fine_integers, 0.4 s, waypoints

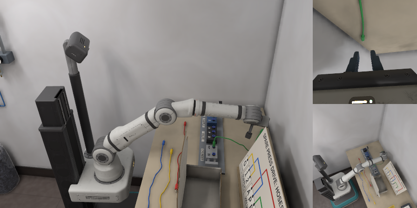R 835 106 84, 38 62 -69, -88 46 -8, 27. Base. Camera 437 -1088 965, -8 84 -54, 100 7 -5
83458,10556,8391,-12650,20083,4495,2744,0,0,0

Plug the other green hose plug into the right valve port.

84559,10428,7836,-12066,20514,5300,2744,4,0,-5
